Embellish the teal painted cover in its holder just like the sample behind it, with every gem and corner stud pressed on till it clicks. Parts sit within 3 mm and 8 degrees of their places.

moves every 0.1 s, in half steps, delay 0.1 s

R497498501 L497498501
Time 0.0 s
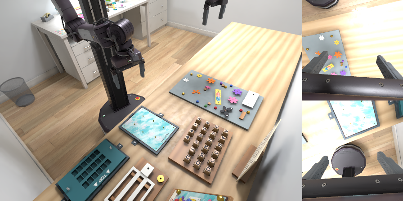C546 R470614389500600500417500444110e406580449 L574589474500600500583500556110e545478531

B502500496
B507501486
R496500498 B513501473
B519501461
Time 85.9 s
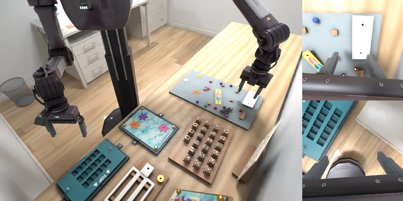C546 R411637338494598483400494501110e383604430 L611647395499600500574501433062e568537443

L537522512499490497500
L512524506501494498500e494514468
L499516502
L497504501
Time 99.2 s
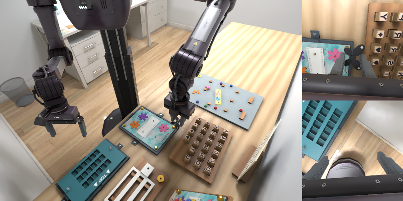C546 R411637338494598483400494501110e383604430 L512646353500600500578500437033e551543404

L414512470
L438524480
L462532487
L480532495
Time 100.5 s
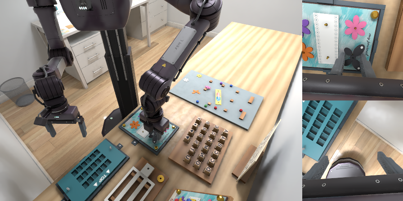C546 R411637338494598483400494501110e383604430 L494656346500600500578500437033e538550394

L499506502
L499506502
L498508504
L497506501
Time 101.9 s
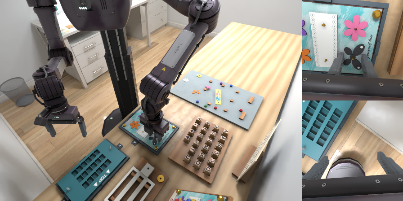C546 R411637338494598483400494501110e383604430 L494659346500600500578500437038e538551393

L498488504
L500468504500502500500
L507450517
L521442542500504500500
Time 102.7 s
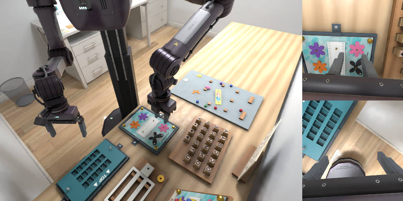C546 R411637339494598483400494501110e383604430 L506645367500600500573500432038e556542410

L556498611500508500500
L556500611501508498500
L554500610501508498500
L554500610502508501500
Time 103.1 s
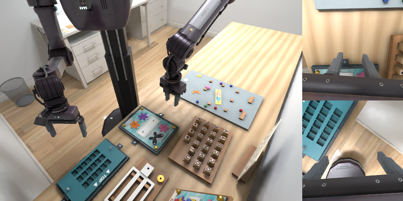C546 R411637338494598483400494501110e383604430 L518645391500600500569499428042e566539434

L553498612502506501500
L550498613500506500500
L548500614500508500500e494460627
L547500611500508500500
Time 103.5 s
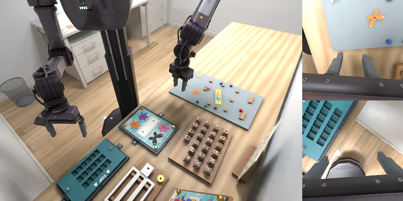C546 R411637338494598483400494501110e383604430 L530645416500600500565500424042e568530462

L542502602500508500500
L540504594500506500500
L531508576500504500500
L524516559501504498500
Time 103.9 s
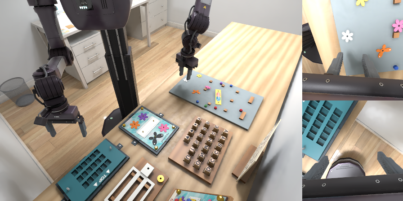C546 R411637339494598483400494501110e383604430 L539647437500600500561500421042e562520481

L514524539500504500500e495496511
L505526516
L500520504
hold
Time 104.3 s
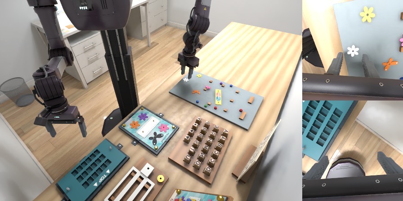C546 R411637338494598483400494501110e383604430 L541652441499600500560500420042e562521481

L499500502499500497500
hold
L498498504500500500500
L499502502
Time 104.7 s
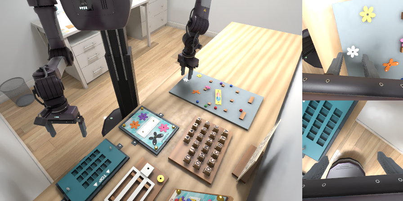C546 R411637338494598483400494501110e383604430 L541652441500600500560500420042e562521480

L502510501
L502518501e513506471
L499524502e515508465
L498522504e513510466
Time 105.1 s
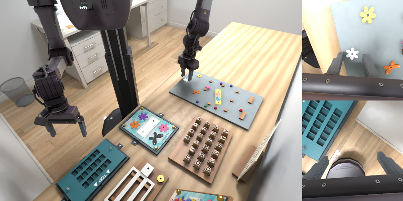C546 R411637338494598483400494501110e383604430 L542656441500600500560500420042e564522475

L497514501e510506471
L499508502e506504479
L498506504e505504482
L496504503e504502488
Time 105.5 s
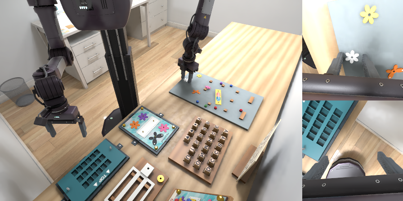C546 R411637338494598483400494501110e383604430 L542659442500600500560500420042e566523471

hold
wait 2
L499500502
L499498502500500500484
hold
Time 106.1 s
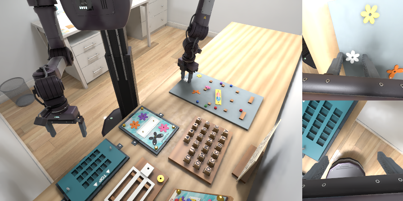C546 R411637338494598483400494501110e383604430 L542659441500600500560500420042e566523470

hold
hold
L497498501498500499494
hold
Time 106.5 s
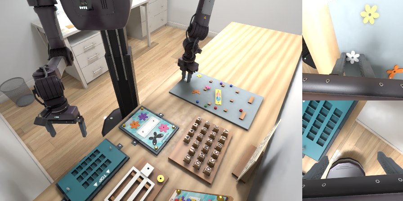C546 R411637338494598483400494501110e383604430 L542659441500600500560500420029e566523470

hold
hold
L499478502
L496456495500504500500
L484446474500512500500
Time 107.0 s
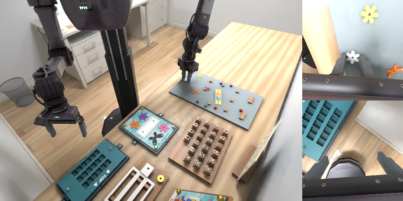C546 R411637338494598483400494501110e383604430 L542655441500600500560500420029e564519474

L472446445500520500500
L461462417502524501500
L453480398502528501500
L449492389501528498500
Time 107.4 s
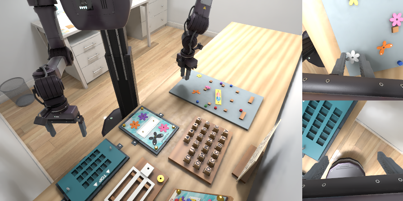C546 R411637339494598483400494501110e383604430 L535646427499600500546500411029e567524467

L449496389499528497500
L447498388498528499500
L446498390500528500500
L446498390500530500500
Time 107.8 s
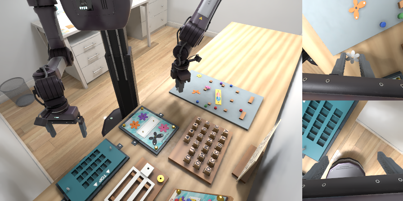C546 R411637338494598483400494501110e383604430 L524645401500600500525500403029e568537442

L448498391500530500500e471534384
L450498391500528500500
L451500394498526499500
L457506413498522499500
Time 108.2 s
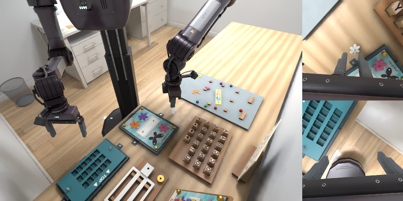C546 R411637338494598483400494501110e383604430 L513645376500600501503501400024e560544418

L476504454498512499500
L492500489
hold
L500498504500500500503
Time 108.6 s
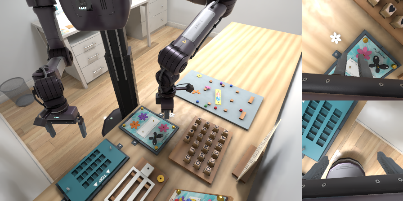C546 R411637338494598483400494501110e383604430 L508646367500600500495500400024e557546413

hold
hold
L504494513500496500516
L512492529500490500500
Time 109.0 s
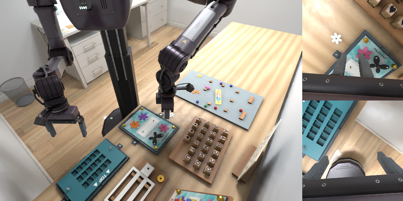C546 R411637338494598483400494501110e383604430 L508646367500600500496500400034e557546414

L522494545500484500500
L526500554500480500500
L522514545500482500500
L514526530500484500500
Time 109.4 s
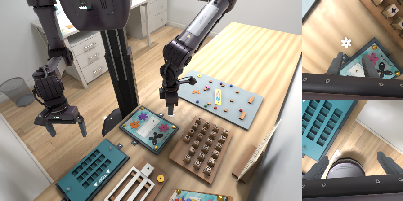C546 R411637339494598483400494501110e383604430 L514646377500600500508500400042e562544423

R497500501 L506528514500490500500
L500522504500496500500
L497512501498498499500
hold
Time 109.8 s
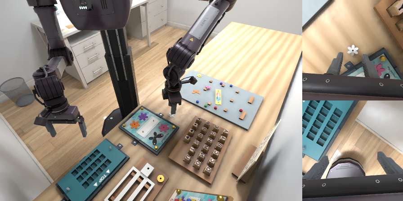C546 R411637338494598483400494501110e383604430 L515652379500600500515500401042e562546423

hold
hold
L499506502
L497514501
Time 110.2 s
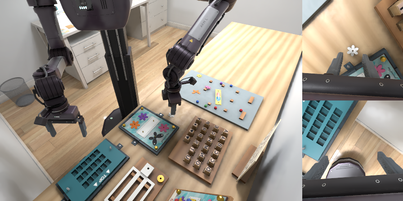C546 R411637339494598483400494501110e383604430 L515652379500600500515500401042e562546423

L496524503
L497528501
L498526504
L499520502
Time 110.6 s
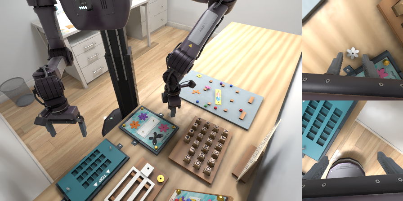C546 R411637338494598483400494501110e383604430 L515658379500600500515500401042e561548422

L499514502
L499510502
L497506501
L497504501
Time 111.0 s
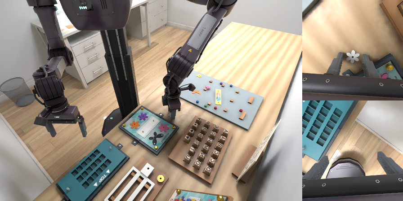C546 R411637339494598483400494501110e383604430 L515662379500600500515500401042e560550421

hold
hold
L499498502
L499498502500500500484
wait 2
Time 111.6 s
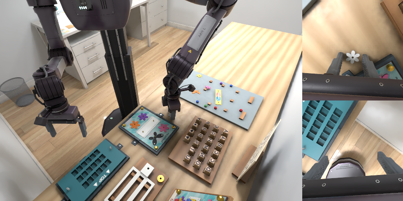C546 R411637338494598483400494501110e383604430 L515662379500600500515500401042e560550421

hold
hold
L498498504500500500494
hold
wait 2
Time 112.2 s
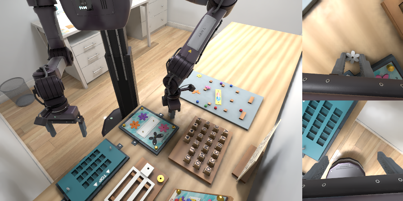C546 R411637339494598483400494501110e383604430 L515662380500600500515500401029e560550421

hold
L497480501
L498458499500504500500
L493442492500510500500
L488434480500516500500
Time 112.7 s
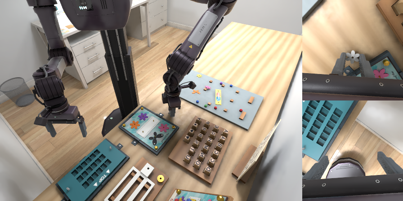C546 R411637339494598483400494501110e383604430 L514654378500600500511500401029e561547422

L474444453500522500500e484486461
L463464432501524498500
L461488426501522498500
L464510434500520500500
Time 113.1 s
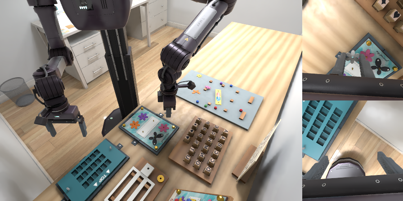C546 R411637338494598483400494501110e383604430 L508646365500600500494500400029e556546412

L474526458500516500500
L486534479498512499500
L495532493498508499500
L498524499498504499500
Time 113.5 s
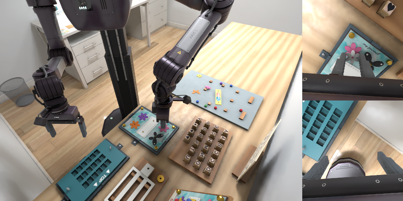C546 R411637339494598483400494501110e383604430 L504653358500600501484501401029e550550405

L499512502
L498504504
hold
hold
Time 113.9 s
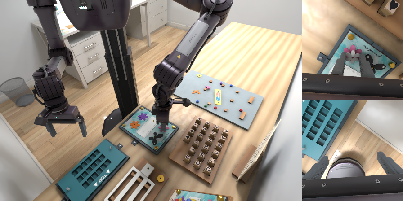C546 R411637339494598483400494501110e383604430 L504655358500600500484500401029e550551405

hold
L497500501
L497504501
L498506504
L498508504500502500500
L499508502
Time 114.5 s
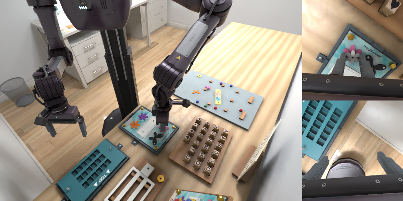C546 R411637339494598483400494501110e383604430 L504656358500600500484500401029e549551405

L499508502
hold
hold
hold
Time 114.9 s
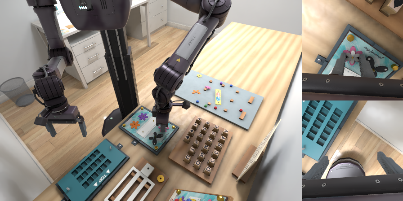C546 R411637339494598483400494501110e383604430 L504658358500600500483500401029e549552405

L499498502500500500510
L497498501500500500509
hold
L498498504
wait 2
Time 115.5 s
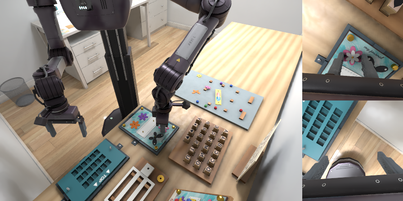C546 R411637339494598483400494501110e383604430 L504658358500600500483500401038e549552405

L499488502
L498468504500498500500
L509452518500496500500
L527446545500496500500
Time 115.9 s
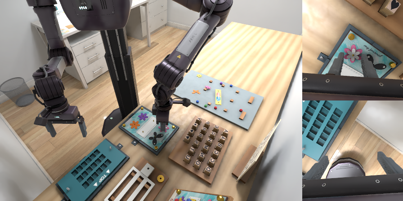C546 R411637338494598483400494501110e383604430 L505652360500600500484500401038e552549407

L543456574500494500504
L558472594500492500500
L564488604500490500500
L565496607500490500500
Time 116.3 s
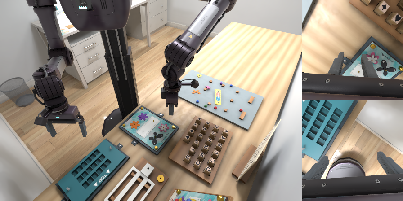C546 R411637339494598483400494501110e383604430 L517645379500600500490500400042e564543426

L566498605500492500500
L565500607500492500500
L565500607500492500500
L565498607500492500500e500448610
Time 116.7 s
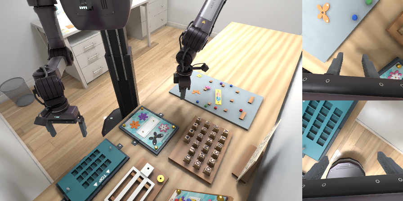C546 R411637339494598483400494501110e383604430 L532645402500600500497500400042e569533452

L566498608502490501500e489450606
L565498607500490500500e478448601
L566500605500492500500e472446587
L564500604500492500500e467450573
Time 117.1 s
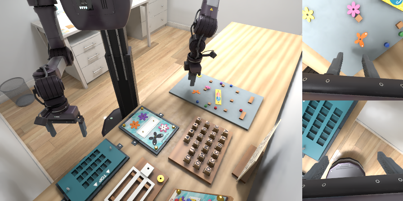C546 R411637339494598483400494501110e383604430 L547645426500600500504500400042e564521474

L560500598500492500500e468456558
L554502588500492500500e473466545
L544508572500494500500
L535518556501496498500
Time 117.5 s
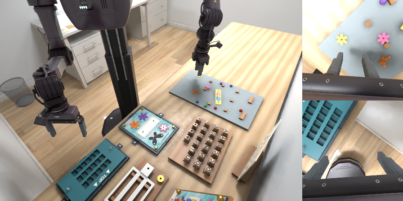C546 R411637339494598483400494501110e383604430 L560646445499600500510500400042e558513485

L521524538501496498500
L507526517
L500520504
hold
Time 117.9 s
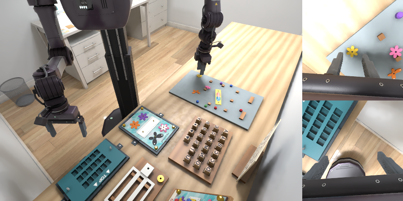C546 R411637338494598483400494501110e383604430 L563652450500600500511500401042e560514483

hold
hold
L498506504
L500514504
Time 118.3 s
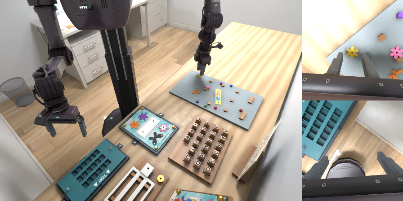C546 R411637339494598483400494501110e383604430 L563653450500600500511500401042e560515482

L499520502
L499524502
L499520502e508518488
L498512504e504512497
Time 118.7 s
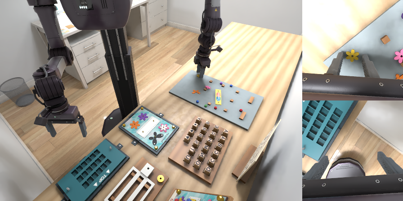C546 R411637338494598483400494501110e383604430 L563658450500600500511500401042e562518479

L497506501
L497504501
hold
hold
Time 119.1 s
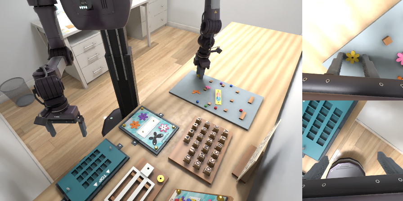C546 R411637339494598483400494501110e383604430 L563659450500600500511500401042e562519479

L499500502
L499498502500500500484
hold
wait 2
L496498503500500500494
